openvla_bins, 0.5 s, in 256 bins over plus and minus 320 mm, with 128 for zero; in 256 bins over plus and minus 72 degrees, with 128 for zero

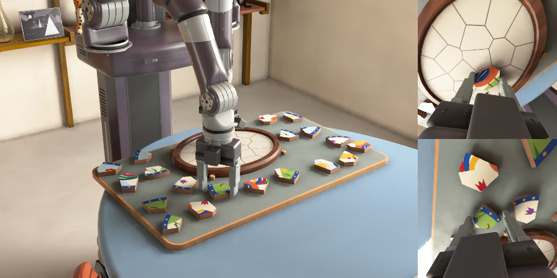R 22 112 1293, 0 90 43, -91 -17 37, 68. L 26 -4 1505, 0 91 42, -92 -17 37, 54. Base. Camera 688, 0 -90 -43

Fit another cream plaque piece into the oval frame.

128 127 128 128 128 128 136 128 128 128 128 128 128 188 128 128 128
